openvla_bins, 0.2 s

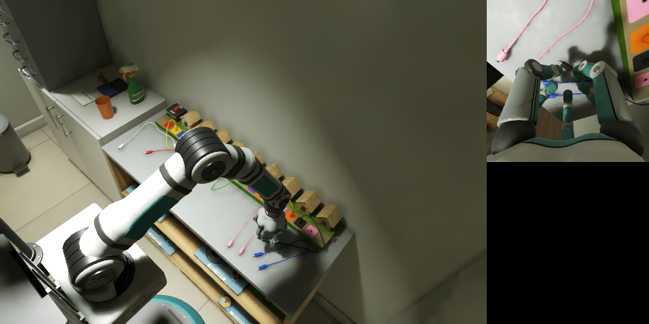R 94 264 1260, -6 64 77, 81 47 -34, 38, tips 0 -27 147, 25 -8 147, 16 21 146, -16 22 146, -25 -9 146. Base. Camera 1203, 6 -64 -77

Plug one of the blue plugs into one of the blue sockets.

126 143 146 128 128 128 71 128 128 128 128 128 128 128 128 128 128 128 128 128 128 128 128 128 128
